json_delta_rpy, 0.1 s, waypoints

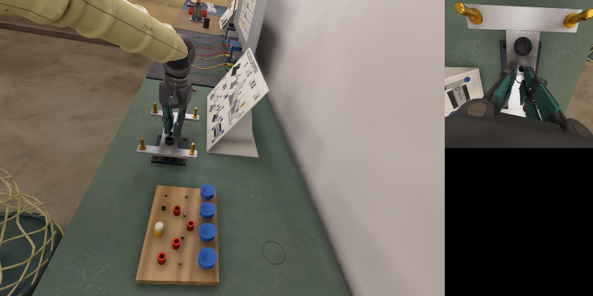R 765 33 958, -1 0 -100, -94 34 1, 16. Camera 762 -584 1390, 21 75 -62, 98 -13 17

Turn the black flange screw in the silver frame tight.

{"arm": {"position": {"x": -11.4, "y": -0.2, "z": 0.2}, "rotation": {"roll": 0.7, "pitch": -0.2, "yaw": 40.8}}}
